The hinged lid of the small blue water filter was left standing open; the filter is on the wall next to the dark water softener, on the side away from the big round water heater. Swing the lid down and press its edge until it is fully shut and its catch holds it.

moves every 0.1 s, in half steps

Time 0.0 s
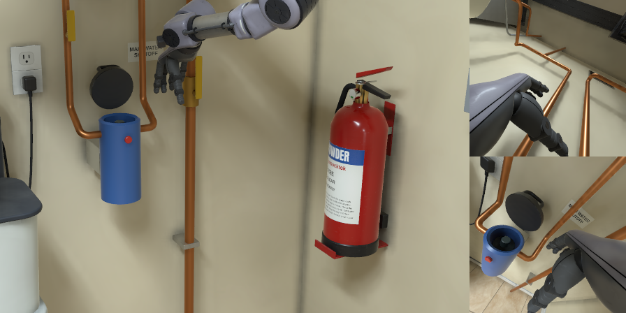C519 R463618705500600500451500587096t515488623i526605624m505606625r484606622l460602603e526549624 L323514644525450583564572525096t515512623i526394624m505394625r484394622l460398603e372574550

hold
R495486496503500502500
R487462490511500506500
R474446484518498509500
R457438484521498512500
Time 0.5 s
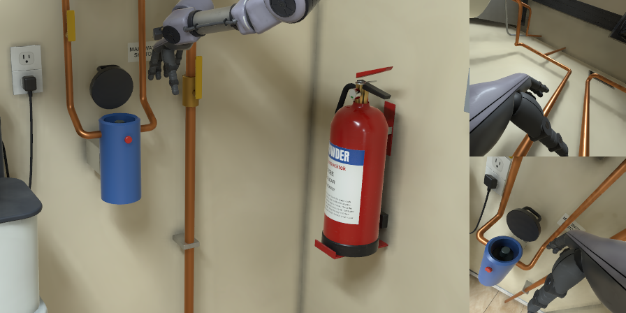C519 R460610704496600508451491587096t515488623i526605624m505606625r484606622l460602603e527545621 L323514644525450583564572525096t515512623i526394624m505394625r484394622l460398603e372574550

R440442485522498515500
R426452490522498515500
R419466499523500513500
R411480509520500513500
R417498518515498510500
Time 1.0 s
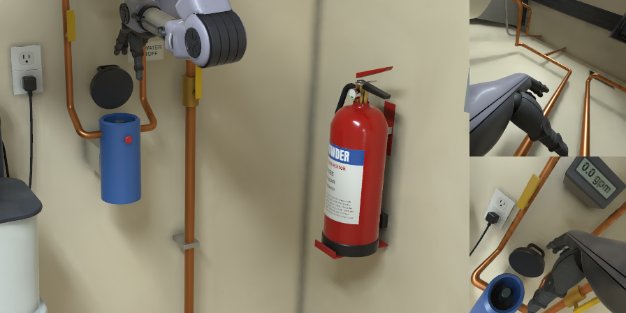C519 R440599703484595528453468582096t515488623i526605624m505606625r484606622l460602603e492563597 L323514644525450583564572525096t515512623i526394624m505394625r484394622l460398603e372574550

R424514529511498506500
R439528531
R457536532502500501500
R476544524
R491550511
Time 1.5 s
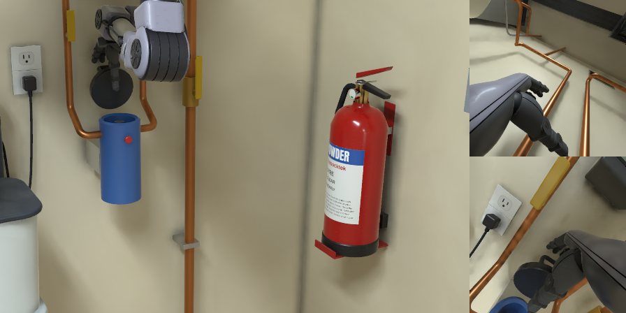C519 R424608712481593532453463580096t515488623i526605624m505606625r484606622l460602603e467572599 L323514644525450583564572525096t515512623i526394624m505394625r484394622l460398603e372574550

R500538503
R502516501
R500504500
hold
hold
R506498489
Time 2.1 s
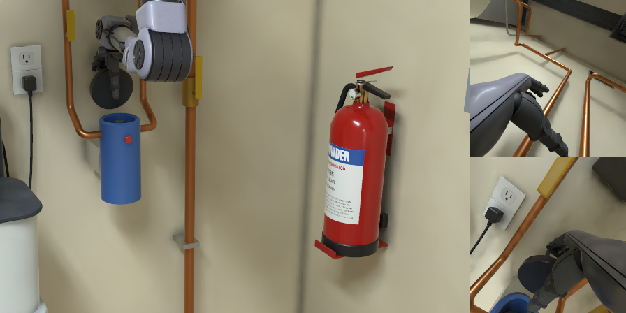C519 R425612712481593532453463580096t515488623i526605624m505606625r484606622l460602603e468572600 L323514644525450583564572525096t515512623i526394624m505394625r484394622l460398603e372574550

R514498476
R524500460
R529498451
R532502447
R534504445
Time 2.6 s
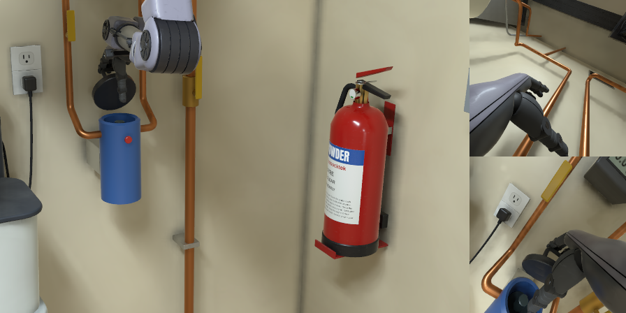C519 R431611701481593533453462580096t515488623i526606624m505606625r484606622l460602603e473565590 L323514644525450583564573525096t515512623i526394624m505394625r484394622l460398603e372574550

R534508445
R532514447i500499501
R530520450
R526528454
R521530463
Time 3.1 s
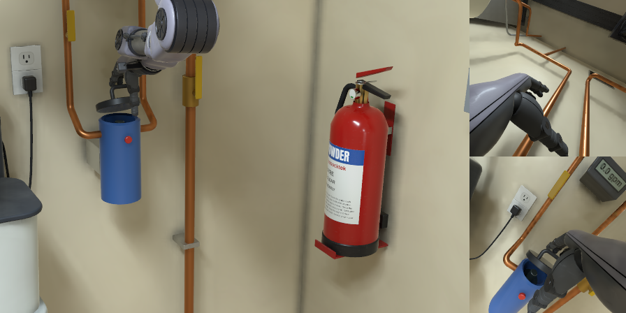C519 R439616687481593533453462580096t515488623i526604625m505606625r484606622l460602603e481554579 L323514644525450583564573525096t515512623i526394624m505394625r484394622l460398603e372574550

R519530469
R513528477
R508524486
R505522491
R503522492
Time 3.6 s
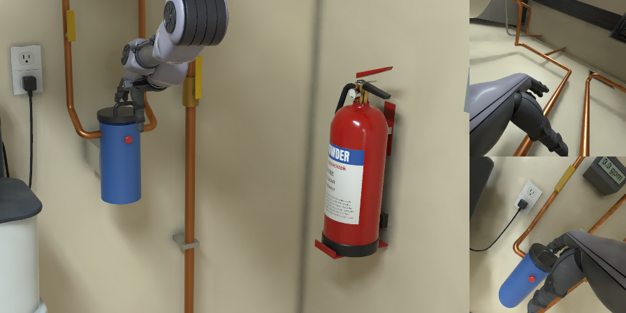C519 R443623681481593532453462580096t515488623i526604625m505606625r484606622l460602603e484551578 L323514644525450583564572525096t515512623i526394624m505394625r484394622l460398603e372574550

R504520495
R504520495i500501500
R501518496
Ri500496501
Ri499494502m500495501
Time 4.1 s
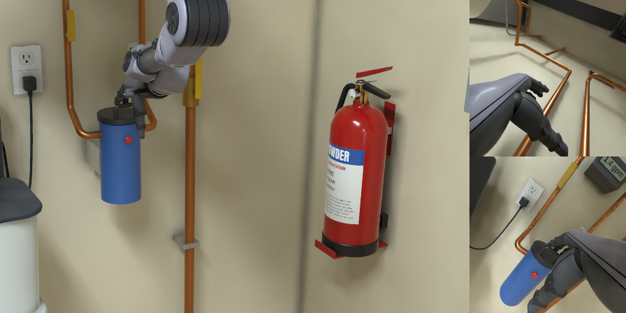C519 R443626681481592534454461579096t515488623i526610622m505610624r484607621l460602603e485552579 L323514645525450583564572525096t515512623i526394624m505394625r484394622l460398603e372574550

Ri499493503m500494502
Rm500493502
R502488494i499492503m500493502
R502456494i499491503m500492501r500499500
R500432497500500500500i499492503m500493501
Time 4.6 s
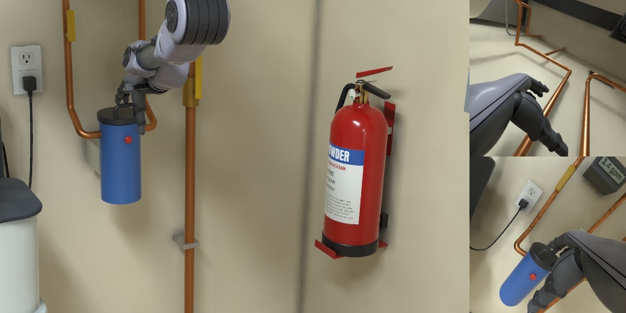C519 R443622680481593533453462580096t515488623i526603625m505604626r484606622l460602603e485550577 L323514644525450583564572525096t515512623i526394624m505394625r484394622l460398603e372574550

R497422508505500504500i500500501m500500499
R492430517508500506500i500504499m500503500
R488440521512500507500m500504500
R486452524514500508500
R484464526514500508500
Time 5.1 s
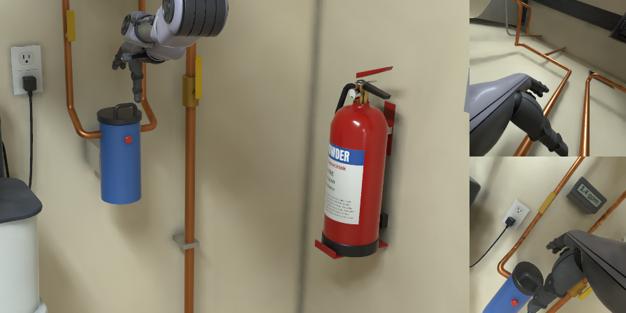C519 R441605684477589540455454577096t515488623i526605625m505606626r484606621l460602603e484547574 L323514644525450583564572525096t515512623i526394624m505394625r484394622l460398603e372574550

R489478520511500506500
hold
R499498502
hold
hold
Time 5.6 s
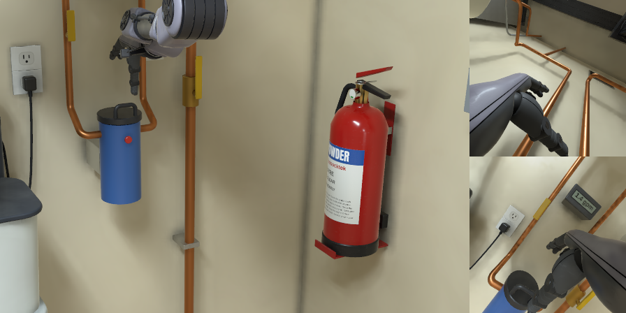C519 R439601688474586545457448574096t515488623i526605625m505606626r484606621l460602603e483548575 L323514644525450583564572525096t515512623i526394624m505394625r484394622l460398603e372574550

hold
hold
hold
hold
hold
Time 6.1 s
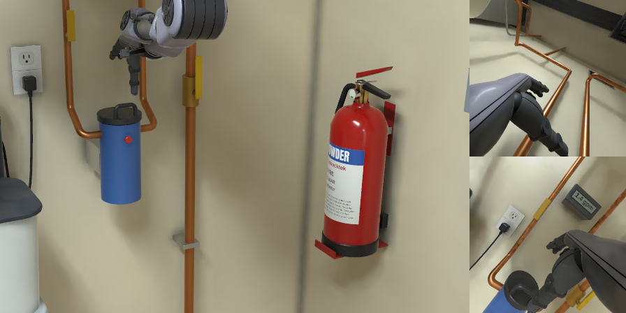C519 R439601688474586545457448574096t515488623i526605625m505606626r484606621l460602603e483548575 L323514644525450583564572525096t515512623i526394624m505394625r484394622l460398603e372574550

done
